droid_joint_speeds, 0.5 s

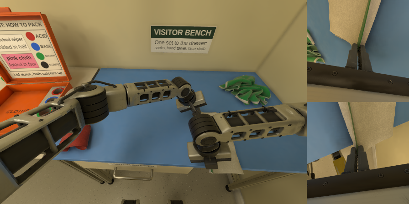R joints 68 42 -102 131 68 -103 98, 241 -197 837, -12 -36 -92, -5 -93 37, 4. L joints 68 -8 -91 57 78 -47 -117, 471 -208 836, 12 -55 -83, 5 84 -55, 5. Torso joints 422. Base. Head 0 48. Camera 119 0 1294, 67 0 -74, 0 -100 0

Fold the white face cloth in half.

[0.00, -0.14, -0.07, -0.06, -0.05, 0.03, 0.09, 1.00, -0.02, 0.07, 0.01, 0.03, 0.05, -0.02, -0.09, 0.94, 0.000, 0.000, 0.000, 0.000, 0.00, 0.00]
